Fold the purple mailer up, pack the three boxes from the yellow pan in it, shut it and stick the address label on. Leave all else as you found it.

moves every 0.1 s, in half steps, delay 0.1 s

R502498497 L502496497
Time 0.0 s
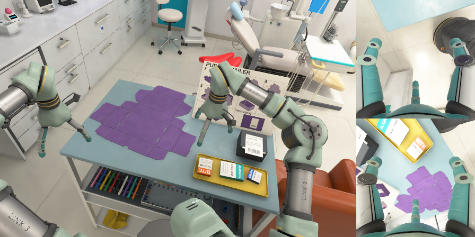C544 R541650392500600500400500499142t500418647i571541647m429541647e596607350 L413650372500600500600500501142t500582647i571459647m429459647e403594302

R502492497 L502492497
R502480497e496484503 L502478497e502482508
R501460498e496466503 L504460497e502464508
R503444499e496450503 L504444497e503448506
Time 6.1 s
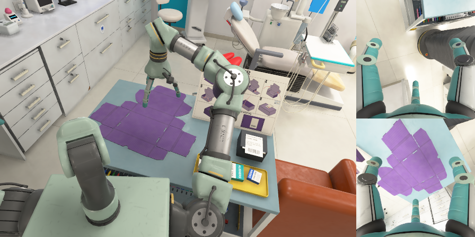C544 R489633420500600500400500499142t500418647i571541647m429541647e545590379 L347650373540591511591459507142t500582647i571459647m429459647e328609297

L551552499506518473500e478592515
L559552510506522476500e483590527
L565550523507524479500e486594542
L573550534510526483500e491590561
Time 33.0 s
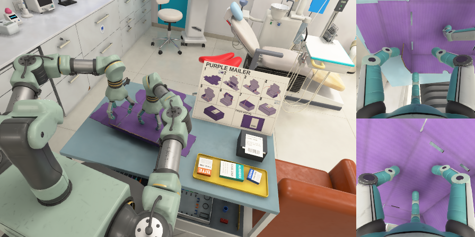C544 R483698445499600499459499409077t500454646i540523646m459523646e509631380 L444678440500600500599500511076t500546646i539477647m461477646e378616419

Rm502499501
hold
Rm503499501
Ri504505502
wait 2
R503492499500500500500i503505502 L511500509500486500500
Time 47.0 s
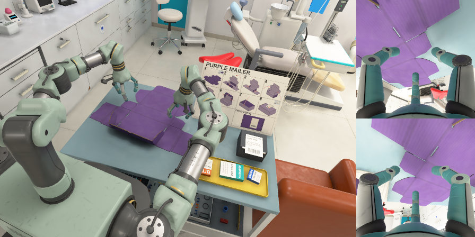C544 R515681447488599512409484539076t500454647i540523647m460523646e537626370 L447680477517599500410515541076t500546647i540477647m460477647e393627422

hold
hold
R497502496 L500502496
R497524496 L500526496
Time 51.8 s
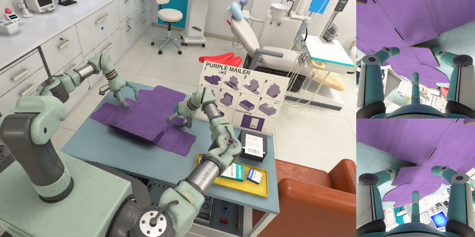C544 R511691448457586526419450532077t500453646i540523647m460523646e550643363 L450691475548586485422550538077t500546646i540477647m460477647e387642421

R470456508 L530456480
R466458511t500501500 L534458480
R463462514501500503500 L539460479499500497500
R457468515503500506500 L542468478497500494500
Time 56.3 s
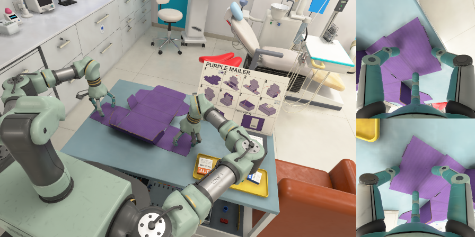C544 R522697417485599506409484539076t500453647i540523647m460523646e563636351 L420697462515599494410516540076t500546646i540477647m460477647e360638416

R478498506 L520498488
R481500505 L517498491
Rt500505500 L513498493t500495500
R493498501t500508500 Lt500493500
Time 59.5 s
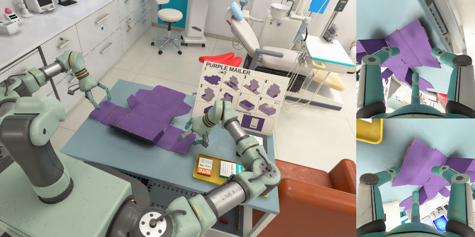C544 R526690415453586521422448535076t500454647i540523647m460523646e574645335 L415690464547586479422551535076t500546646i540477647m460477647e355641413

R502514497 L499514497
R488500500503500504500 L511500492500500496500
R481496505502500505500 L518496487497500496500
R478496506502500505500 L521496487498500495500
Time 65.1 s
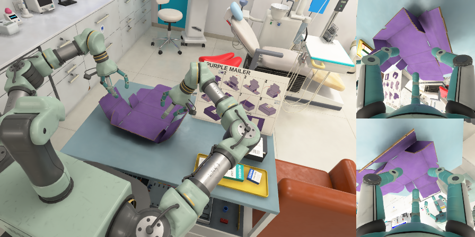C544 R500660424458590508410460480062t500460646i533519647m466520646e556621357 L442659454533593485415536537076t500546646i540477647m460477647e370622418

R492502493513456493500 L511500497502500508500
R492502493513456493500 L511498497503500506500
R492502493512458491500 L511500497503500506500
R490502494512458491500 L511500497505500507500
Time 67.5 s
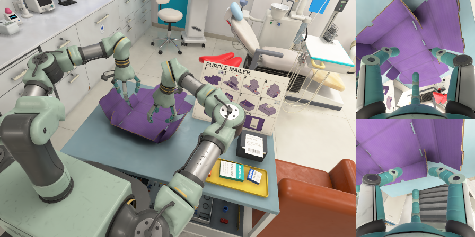C544 R491665420483599502532507405064t500460646i534520647m466520646e544611363 L453663455505600498408505539076t500546646i540477647m460477647e390614420

R492502493513458493500 L513500498502500508500
R488506493511460492500 L514506499503500506500
R464524487508470493500 L527532506504500505500
R438546484505482496500 L539564513503500504500
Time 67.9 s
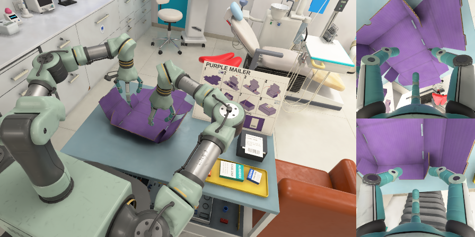C544 R489667420487599506554512417064t500460646i534520647m466520646e543610364 L456665455500600500408500540076t500546646i540477647m460477647e395614420

R427564482 L543594517
R439570486 L537608516
R463572488 L522616510
R483568493 L509614500e513586505
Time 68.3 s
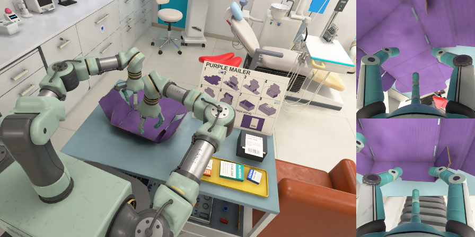C544 R477680417488599505557512419064t500460646i534520647m466520646e539617368 L463684459499600499408499540076t500546646i540477647m460477647e403626421

R497552496 L502592497
R503536499 L498564495
R502520501 L499536497
R503516502 L499526497
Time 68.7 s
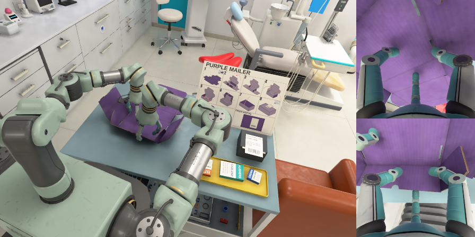C544 R477688418487599506557512419064t500460646i534520647m466520646e539623369 L463698459499600500408499539076t500546646i540477647m460477647e403636422

R508510511 L500518496
R511508522 L499518497i499500500
R514504536499500497500
R515500538497500496500 Lm500498501
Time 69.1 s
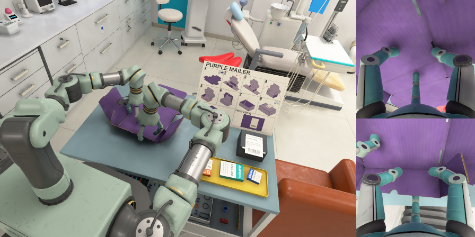C544 R479690421488599506557512419064t500460646i534520647m465520647e537625370 L463699458501600500408501539076t500546646i541477646m460478646e403637422

R513492530 Li499500501m500498501
R508482514499500497500m501499500
R505460498 Li498499502m500497501
R509434489m502498500
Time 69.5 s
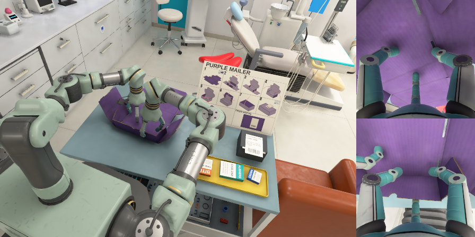C544 R480687424490599504557509419065t500460646i534520647m463521647e535622371 L463699459501600500408501539076t500546646i541477646m461478646e403637422

R523408488499500497500m503498500
R535398490498500495500 Lm499497502
R531426494 Li497499502
R515462497m500500499
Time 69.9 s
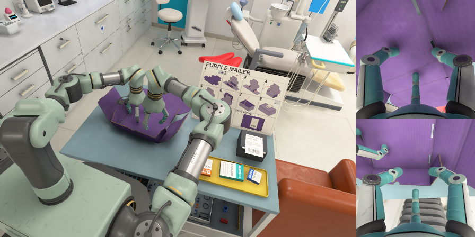C544 R485671423492600505557508419063t500460646i534520647m466520647e537611368 L463698459501600500408501539076t500546646i541477647m461478646e403637422

Lm499496501
Rm499501500
hold
Li497499501
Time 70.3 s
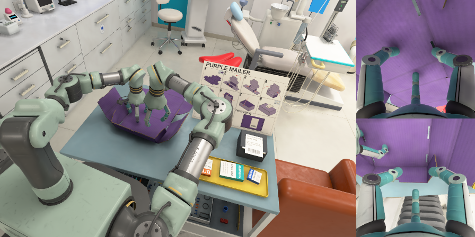C544 R486670423492600504558508419064t500460646i534520647m465520647e536610367 L463698459501600499408501539076t500546646i541477647m461478647e403637422

hold
R502500501
Lm498496501
Li496499501m498495501
R500500500
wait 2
Li496499500
R507498504501492498500t500508500i493496500m507496500 L500516496
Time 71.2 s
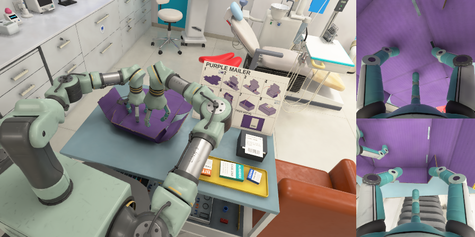C544 R486670423492600504558508419064t500460646i534520647m465520647e536610368 L463698459501600499408501539076t500546646i540477647m460478647e403637422

R517494514502476497500t500512500i490494500m510494500 L500514496
R529492523501464494500t500512500i490494500m511494500 L500512496
R533490527502456492500t500511500i490494500m511494500 L500510496m498495501
R533490527502456492500t500504499i495497498m505497498 L500508496i496500501
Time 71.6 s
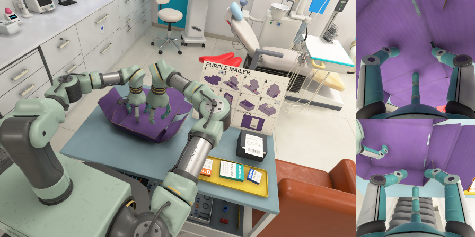C544 R490669428495600504575506434035t500475646i522513647m478513647e535609368 L463698458501600500408501539076t500546646i540477646m460477647e402637422

R533490527504456493500t500513495i484491493m516490493 L500506496m498494501
R532492525504456493500t500501499i498499499m502498499 L500504496
R532492525504456493500t500509497i488493495m512493495 L503502495
R532490525504456493500t500496503i505503504m495503504 L503500495
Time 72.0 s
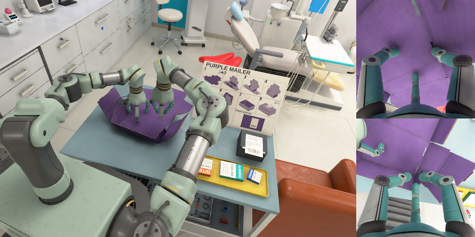C544 R495668432498600504589504454019t500481644i514508643m486508643e533607368 L463698458500600500408500539077t500546646i539476647m460476647e402636422

R534490526502456492500t500504499i495497498m506497498 L503498495m499496500
R532490525504454493500t500495503i507504504m493504504 L500496496i497500500m499497500
R532490525505454491500m495503502 L500494496i498500499
R530490524505456491500 L500492496i499500499m500500499
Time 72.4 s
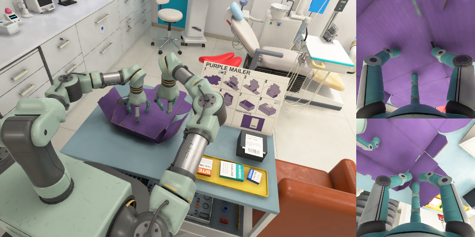C544 R501667437501600506598500481023t500480646i517510646m484509646e531607369 L463698458500600500408500539077t500546646i537477647m459473647e402636422

R532488525503456490500 L501490494i502500499m500501499
R530490524502456492500 L500488496i503500500m501503500
R532490525504456493500 L500490496i503500500m501503500
R530492524504456493500 L499490497m501503500
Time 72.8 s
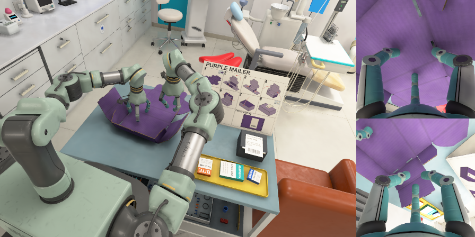C544 R507665443504600509600495509028t500478647i519511647m481511646e528606370 L463697458500600500408500539076t500546646i539477646m460475647e402635422

R533492523504456493500 L500492496
R533490523504456493500 L500490496
R533490523504456493500 L500490496
R532490525503456490500 L500490496
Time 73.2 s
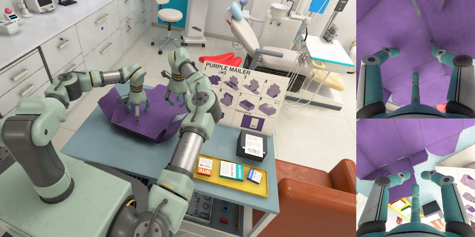C544 R513664448505599512593491536028t500478647i519511647m481511646e526607371 L463695458499600500408500539076t500546646i540477646m460477646e402634422

R530490524503456490500 L500492496
R522504522504462493500 L503492479
R506530517503472495500 L508490449
R489558512501484498500 L510490425
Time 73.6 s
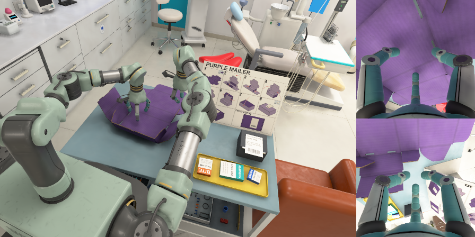C544 R517665453506599515581486557028t500478647i519511647m481511646e523610373 L464694455499600500408499539076t500546646i540477646m460477646e401634422

R479574509501492498500 L512494417
R481574505 L508502431
R486566501 L507510454
R492552498 L502518476
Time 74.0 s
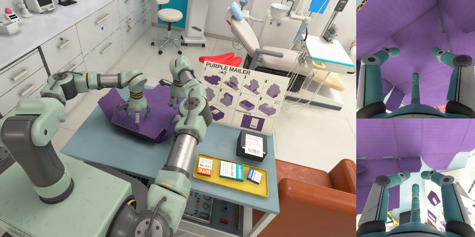C544 R514679455507599516579485560028t500478647i519511647m481511646e522618376 L465695442500600500408499539076t500546646i540477646m460477646e398635422

R495536497 L500522491
R497524496 L500524496
R496518495 L499524497
R497518494 L499524497
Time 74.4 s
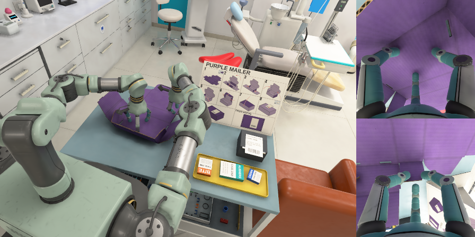C544 R513685455507599516579485559028t500478647i519511647m481511646e522621376 L466698441500600500408500539076t500546646i540478646m460478646e398637422

R498518495 L497532496
R501516498 L499536497i500499501m500499501
hold
L497536498i500498502
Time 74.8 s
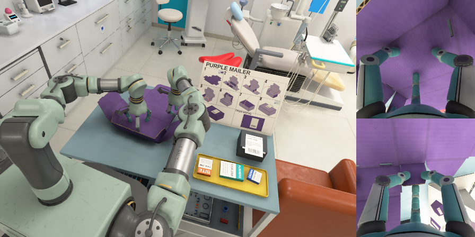C544 R513687455507598516579485559028t500478647i519511647m481511646e522623377 L466699441501600501408500539076t500547646i540478645m460478646e398638422

R500502500 L497536498t500499501
Li500498503m500498502
Lt500499501i500497503
Rt500506500i496497500m504498500 Lm500497502
hold
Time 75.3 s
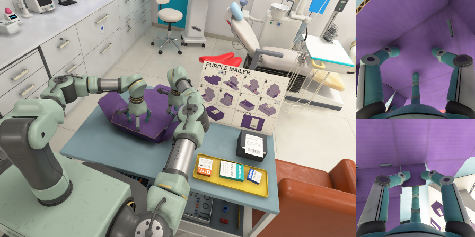C544 R513688455507598516579485559028t500478647i519511647m481511646e522624377 L466698441501600500408500539076t500547646i540478646m460478646e398638422

Rt500506500i495497500m504498500 Lt500499501
Rt500506500i495498500m504498500 Li500496503
Rt500506500i495498500m504498500
Rt500506500i495497500m504498500 Lm500497502
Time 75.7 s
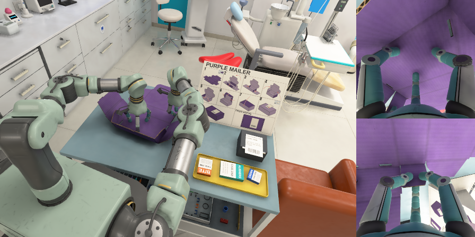C544 R513688455507598516579485559014t500487647i513508647m486508647e522624377 L466698441501600500408501539076t500546647i540478646m460478646e398638422

Rt500506500i495497500m504497500 Lt500499500
Rt500506500i495497500m500499500 Li500495502
Rt500505499i495497499 Lm499496501
Rt500503499i498499499m503498499
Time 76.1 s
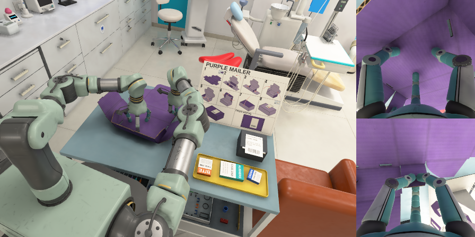C544 R513687455507598516579485559005t500492648i508505647m487507647e522624377 L466698441501600500408501539075t500546647i540478647m460478647e398638422

Rt500508495i492495494m511494494
Rt500514492i485491489m519489489 Li500495502
Rt500517489i481488485m522487485 Lm499496501
Ri482489487
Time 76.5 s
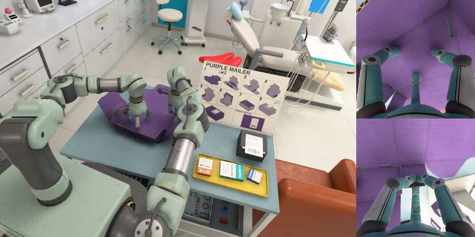C544 R512688455506598516579485559001t500494647i506503645m489507647e522624377 L466698442501600500408501539076t500546647i540478647m460477647e398638422

Rm521488486
Li500495501
hold
hold
R498496492502502497500 Li500494502
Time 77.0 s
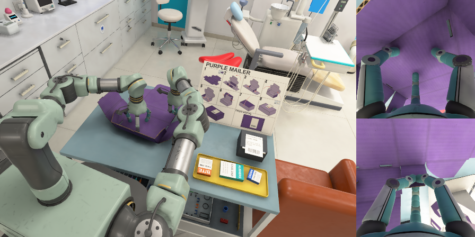C544 R512688455506598516579485559001t500494646i505503645m489506647e522624377 L466698442501600500408501539076t500545647i540477646m460477646e398638422

R491492483505502496500
R485488473507502495500
R483488470507500495500
R482492467507500495500t500515491 Lt500501500
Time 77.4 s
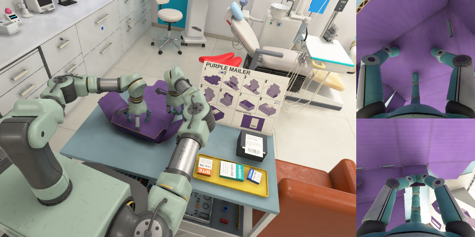C544 R510686452509597521579480558000t500495646i506504646m490507646e528619374 L466698442501600500408501539076t500545647i540477646m460477646e398638422

R482494467506500497500
R483498465508500498500 Lm498496501
R481502464508500498500 Lt500501501m498496502
R481506464506502497500
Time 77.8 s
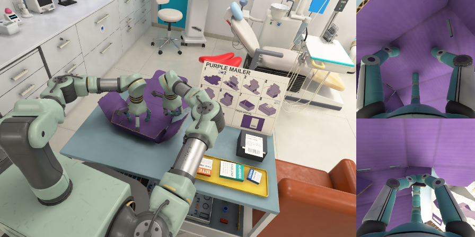C544 R507685447512596527578474557000t500496646i506504646m491508646e534616370 L466698442501600500408501539076t500546646i540477646m460477646e398638422

R481510464506502497500
R483514465506500497500
R483516465506500497500e520506493 Li500493502
R484520468506500497500e516510495
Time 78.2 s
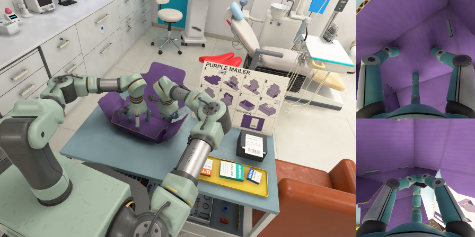C544 R504686442514593533577469555000t500495646i506504646m492508646e537614368 L466698442501600500408501539076t500546647i540477646m460477647e398638422

R484522471506500497500e511508497
R489518478
Lm497496501
hold
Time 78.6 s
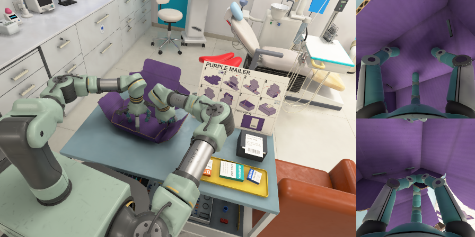C544 R502688439516592536577465554000t500495646i506504646m492508646e539615368 L466698442501600500408501539076t500546647i540477646m460477647e398638422

hold
L499518497
L497498496t500502500
Ri482489487m517486487 L494464494503500499500i500493502
R500506496 L489426491503502495500t500501500
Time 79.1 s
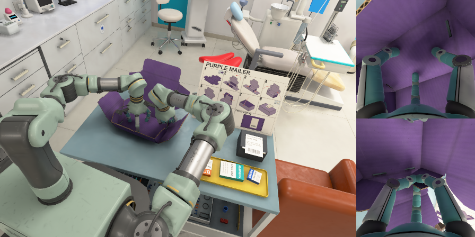C544 R502688439516592536577466554000t500495646i506504645m492508646e539614367 L465697441500600500408500540080t500547647i540472648m459474647e398636422

L483390490504502493500t500499500i500502500m500501500
L476378489505504491500i500506499m502503499
R498508492 L471382495507506488500i500506498
R498510492500500500500 L462396502508508482500
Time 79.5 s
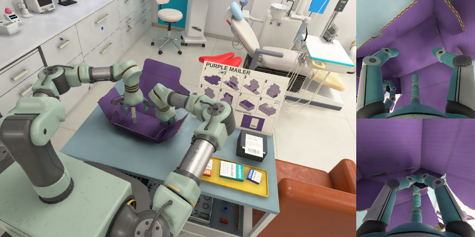C544 R502688439516592536577466554000t500495646i506504645m492508645e539614367 L462677440506600503409504542078t500546647i540476647m459476647e390625422

R497512489501500498500 L450416511510512474500
R495516488503500499500 L437432518511514467500
R494518485503502499500 L429442525513516464500
R494518485503502499500 L430446527514516462500
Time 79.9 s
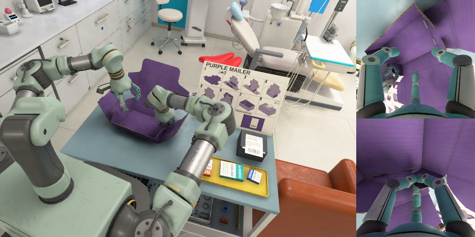C544 R501689438516591538577464553000t500495646i506504645m492508645e539615367 L452663444525596509415518550077t500546647i540477646m460476647e372624419

R493520487504500497500m517486488 L434456527516518463500
R493522492 L440468529516518463500
R491524495503500499500 L442480530514518462500
R492526498503500499500 L446486532514516462500
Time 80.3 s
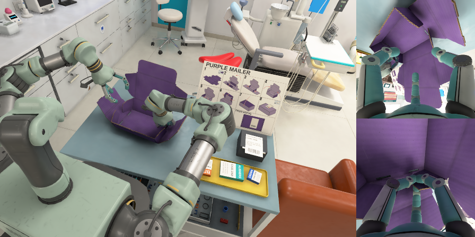C544 R500691437518589541576461552000t500495646i505504645m492508645e539615368 L441657449548586513427531561077t500546647i540477646m460476647e353630412

R491528500504500497500 L447490533514516462500
R493528501 L453492531514514467500
R497528498 L469492519508510477500
R499530497500500500500 L485494506504504489500
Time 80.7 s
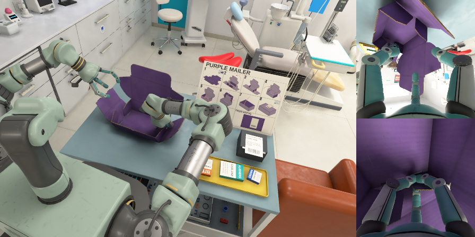C544 R498694437519588543576459550000t500495646i505504645m492507645e538617369 L432655455566573515441540570077t500546647i540477646m460476647e342637405

R501534494
R503540495
R502548497
R502552497
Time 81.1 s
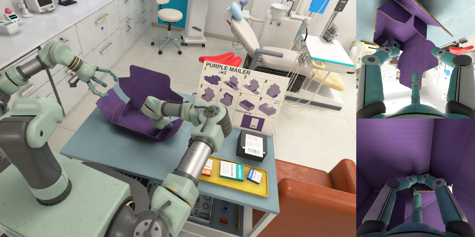C544 R498696437519587545576458550000t500496645i505505645m493510645e537619369 L432654455568572515442540570077t500546647i540477646m460476647e341637405

R502544497 L503500502
hold
hold
hold
hold
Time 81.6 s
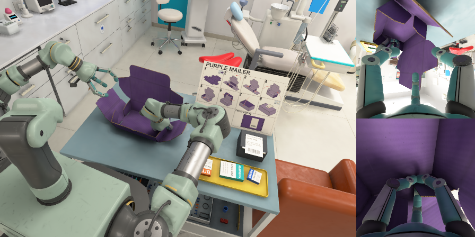C544 R498698437520588544576458550000t500497645i505505645m493511645e537620370 L432655455568572515441540570077t500546647i540477646m460476647e341637405

hold
hold
L503500504
L503502504
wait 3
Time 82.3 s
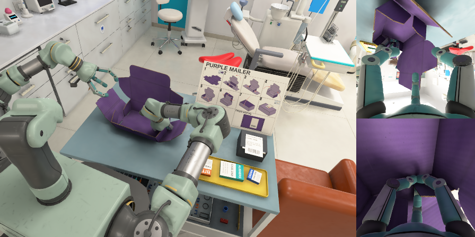C544 R498698437520588544576458550000t500497645i505505645m493511645e537620370 L432655455568572515441540570077t500546647i540477646m460476647e341638405

R502522497 L463516493503498506500t500505500i505497500m496498500
R502516497 L421532486507498513500t500513500i512493500m489494500
R502510497 L389546482508496518500t500515500i513492500m487493500
R502506497 L384548479507496520500i509495500
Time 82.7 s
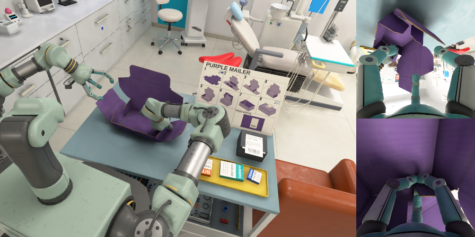C544 R498698437519588544576458550000t500496645i505505645m493510645e537620370 L420660454563576518438534571098t500558647i549471647m451472647e333638399

R502500497 L385548480507496520500
R503496495 L392550481506496517500
L416572487504496505500
R500498496 L446594495502496492500
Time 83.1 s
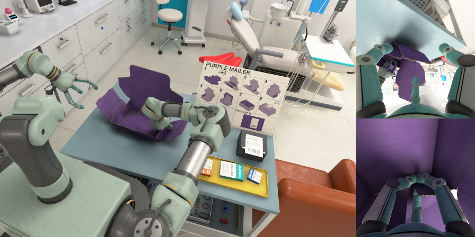C544 R498697437519588543576459550000t500495646i506504645m493509645e538619369 L401671451555580523433525570107t500562647i553469647m447469647e322637386

L480598495501496489500
L506580494502498492500
L528552486500500496500
L542530482497500496500
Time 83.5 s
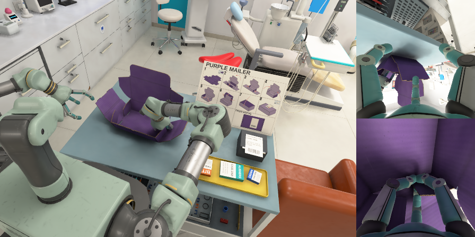C544 R498697437519588543576459550000t500495646i506504645m493509645e538619369 L399686451559577524434529569108t500562647i553469647m447469647e319640382

L550510480497500496500
L555500480498500495500
L556490481498500492500
L556484481497500489500
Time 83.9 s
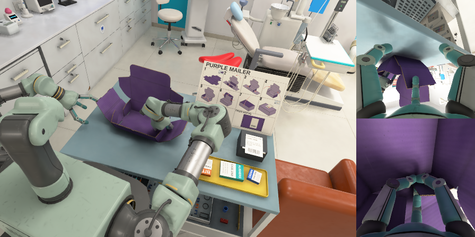C544 R498697437519588543576459550000t500495646i506504645m493509645e538619369 L409688447562575523435532569108t500562647i553469647m447469647e321643385

L557480484497500489500
L556480486497500489500
L558482487494500490500
L558484487494500490500
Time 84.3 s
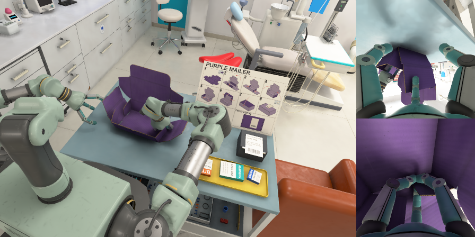C544 R498697437519588543576459550000t500495646i506504645m493509645e538619369 L419685445567572521437538568108t500562647i553469647m446469647e324645389

L558486487492502489500
R500502496 L558488487494502490500e527512526
R500508496 L557492484495502493500e528510527
R500514496 L557496479497504496500e530510528
